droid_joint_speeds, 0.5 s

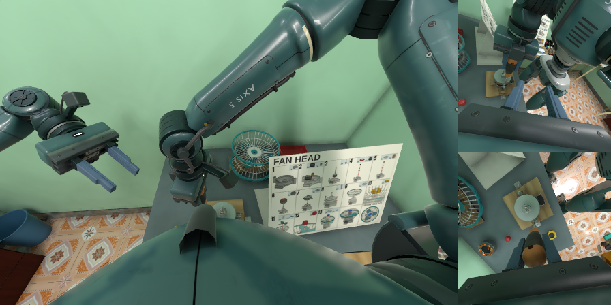R joints 122 0 -117 114 -67 55 28, 298 38 1003, 1 0 -100, -95 32 -1, 32. L joints 63 65 -59 110 143 -93 -65, 308 181 1107, -55 -68 -48, -83 50 24, 42. Torso joints 444. Base. Head -8 48. Camera 107 -11 1370, 66 -9 -74, -14 -99 0

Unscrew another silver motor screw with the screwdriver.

[-0.24, 0.10, 0.19, 0.00, -0.23, 0.27, -2.12, 1.00, 0.00, 0.00, 0.00, 0.00, 0.00, 0.00, 0.00, 0.62, 0.001, 0.000, 0.000, 0.000, 0.00, 0.00]
